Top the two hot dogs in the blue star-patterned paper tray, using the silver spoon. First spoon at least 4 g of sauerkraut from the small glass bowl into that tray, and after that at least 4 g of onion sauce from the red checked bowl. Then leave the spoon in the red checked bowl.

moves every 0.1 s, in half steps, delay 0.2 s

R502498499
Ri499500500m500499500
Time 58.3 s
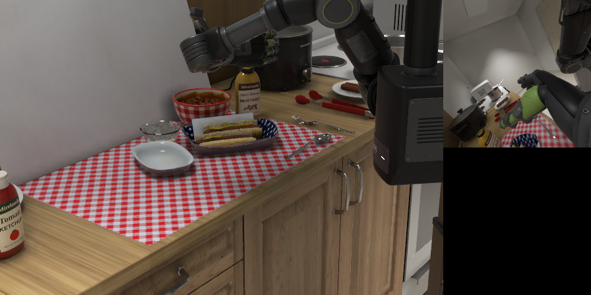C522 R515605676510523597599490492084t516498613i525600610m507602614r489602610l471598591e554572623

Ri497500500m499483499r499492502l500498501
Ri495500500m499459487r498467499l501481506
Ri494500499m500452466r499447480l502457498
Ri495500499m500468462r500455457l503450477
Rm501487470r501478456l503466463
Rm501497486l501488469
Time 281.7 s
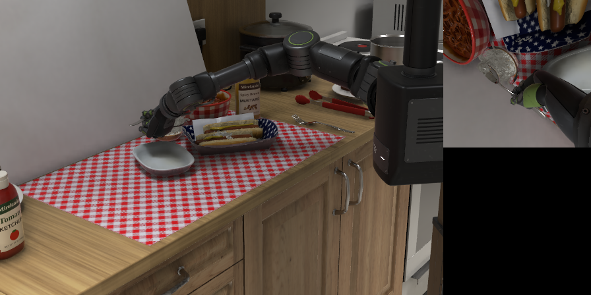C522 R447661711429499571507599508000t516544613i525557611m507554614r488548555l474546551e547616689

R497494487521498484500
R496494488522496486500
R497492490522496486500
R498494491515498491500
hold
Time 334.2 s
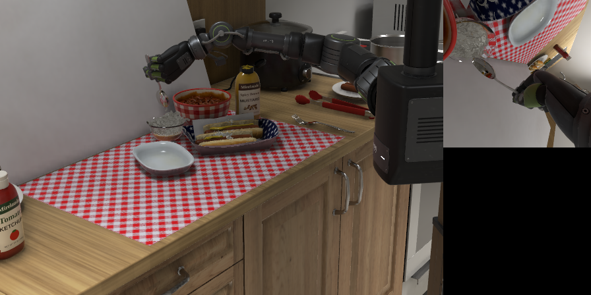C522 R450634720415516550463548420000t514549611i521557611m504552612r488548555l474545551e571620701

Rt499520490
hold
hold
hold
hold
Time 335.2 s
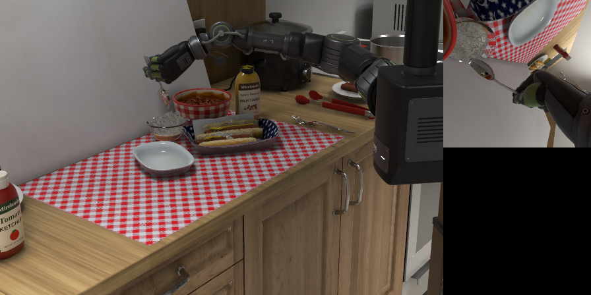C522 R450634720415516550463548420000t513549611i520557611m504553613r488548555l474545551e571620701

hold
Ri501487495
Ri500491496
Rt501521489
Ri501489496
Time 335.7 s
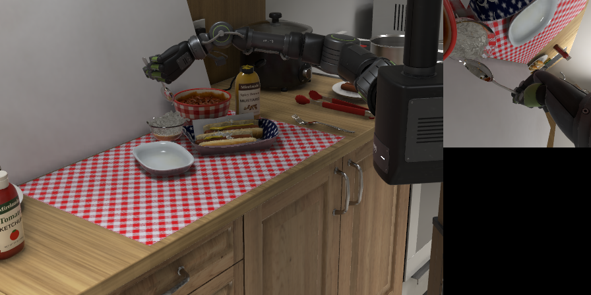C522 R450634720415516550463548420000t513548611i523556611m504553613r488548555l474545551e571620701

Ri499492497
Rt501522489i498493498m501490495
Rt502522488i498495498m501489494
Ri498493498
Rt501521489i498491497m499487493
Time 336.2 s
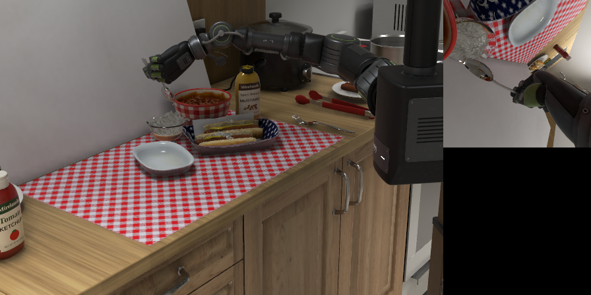C522 R450634720415516550463548420000t514550611i526556611m505554613r488548555l474545551e571620701

hold
Rt501521489
Rt502521489i497492497m499486493
Rm498486492
Rt502520490m499487493
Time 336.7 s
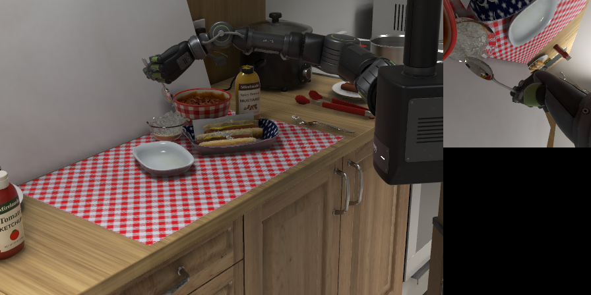C522 R450634720415516550463548420000t515550611i527556611m506554613r488548555l474545551e571620701

R495500491496506498500t502517492i498493498m499489494
R488502484490512497500t501515493
R482506481488516497500t501514494i499494498m499490495
R484508482486516498500t501514494
R490512487487514500500t500513494
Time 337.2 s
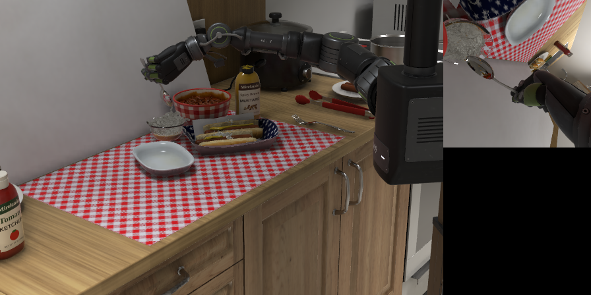C522 R448634719418519553459545421000t516549611i526557611m507553613r488548555l474545551e570619701

R495516491488508504500t500513494i498495498
R501520494489504506500
R503522498491502507500m498491495
R503522500494500505500t501513494
R503524500m498492496
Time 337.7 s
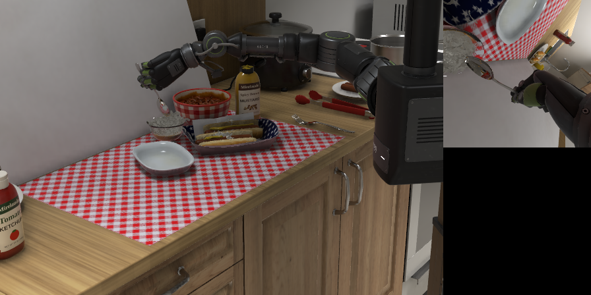C522 R446639717422524558451535420000t517548612i526556611m507553613r488548555l474545551e568619700

R502522499t502513495m500494497
R502522496m501496498
R502522496502500499500t503513495m502497499
R503520498m500494497
R502514496502500499500m500493496
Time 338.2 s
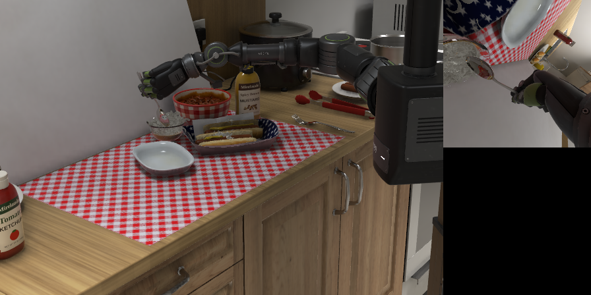C522 R446645717422524557451533419000t516549612i526556611m506553613r488548555l474545551e569620701

Rt503513495
hold
R502498499
Rm499493496
Rt503514494
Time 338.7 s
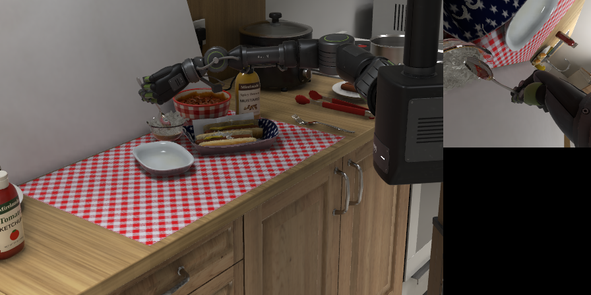C522 R446648717422524558451534420000t517548612i526556611m506553613r488548555l474545551e569620701

hold
Rm500494497
Rt504514494
hold
Rm500493497
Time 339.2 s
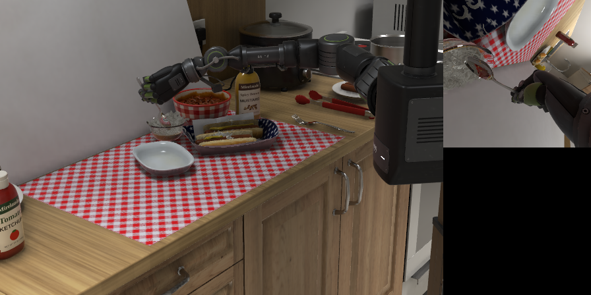C522 R446648717422524558451534420000t516549612i526557611m506553613r488548555l474545551e569620701

hold
hold
Rm498492496
hold
Rt504514494
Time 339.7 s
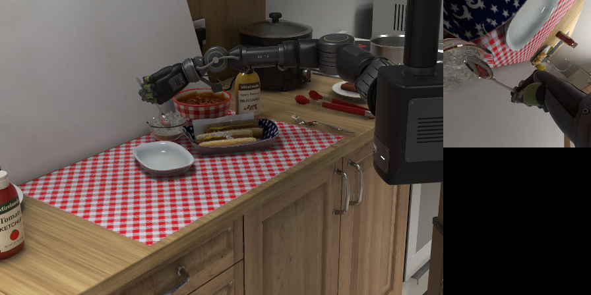C522 R446648717422524558451534420000t517548612i526557611m507553613r488548555l474545551e569620701

Rm501495498
Rt505514494m502497498
Rm502496498
Rm500494497
Rm499492496
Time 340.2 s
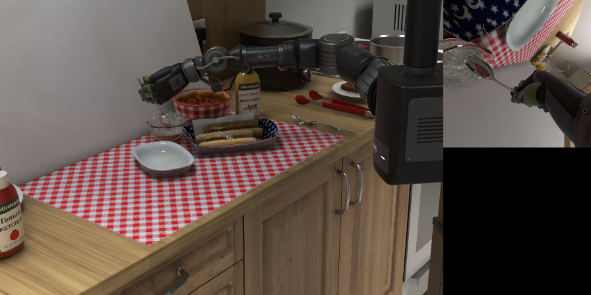C522 R446648717422524558451534420000t517549612i526557611m506553613r488548555l474545551e569620701

hold
Rm500494497
Rt505514494m501495498
hold
Rm500494497
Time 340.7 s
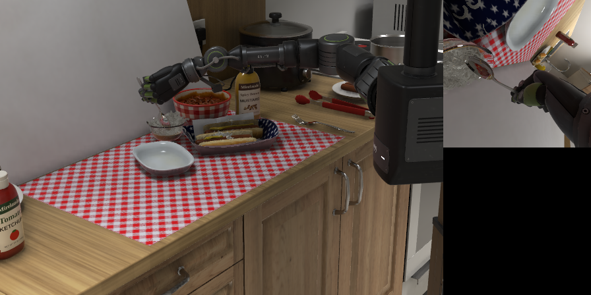C522 R446648717422524558451534420000t517549612i526557611m505552613r488548555l474545551e569620701

Rm500493496
hold
Rm499493496
Rm498492496
hold
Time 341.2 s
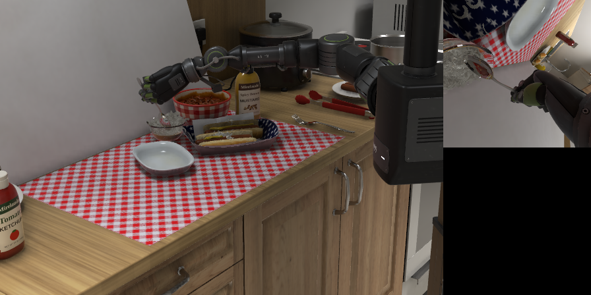C522 R446648717422524558451534420000t518548612i526557611m508552613r488548555l474545551e569620701

Rm499493496
hold
Rt504515493m498493496
hold
hold
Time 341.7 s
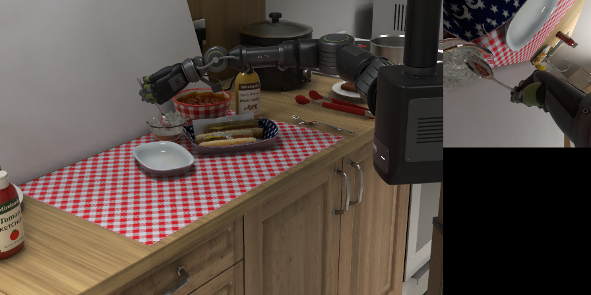C522 R446648717422524558451534420000t519548612i526557611m508552613r488548555l474545551e569620701

hold
hold
hold
hold
hold
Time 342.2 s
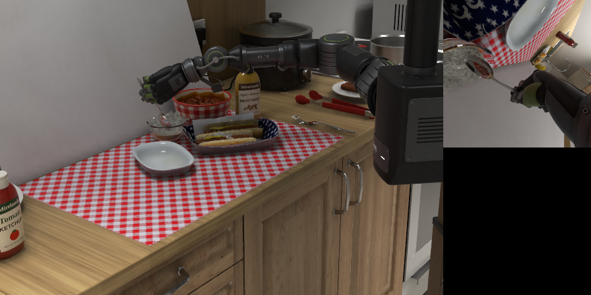C522 R446648717422524558451534420000t519548612i526557611m508552613r488548555l474545551e569620701

Rt504516493
hold
hold
R502494496498498504500
R499490496496494508500
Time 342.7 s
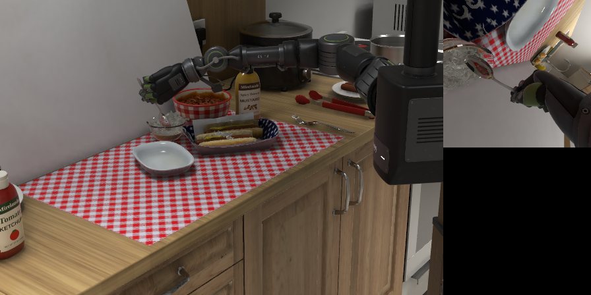C522 R446648717422524558451534420000t519548612i526557611m508552613r488548555l474545551e569620701

R499488498493492511500
R498488501490494513500
R500494500490496510500
R501500502492500509500
R503506500494500505500
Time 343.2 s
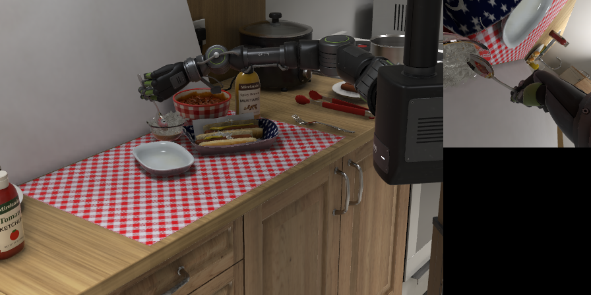C522 R445646717418521553453525416000t519548612i526557611m508552613r488548555l474545551e569621701

R503512498
R499514493506500498500
R495518486514500492500i499494498m498493497
R494518482520498487500
R494520482523498484500
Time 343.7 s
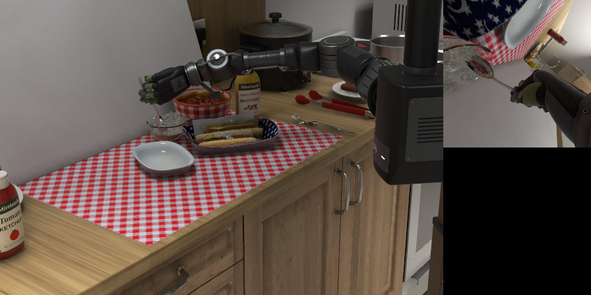C522 R445649717417520552452524416000t519548612i526557611m508552613r488548555l474545551e569622701

R495518486525498483500
R496518488527498482500i498495498
R497518490525498483500
R497518490525498483500
R498516491526498485500
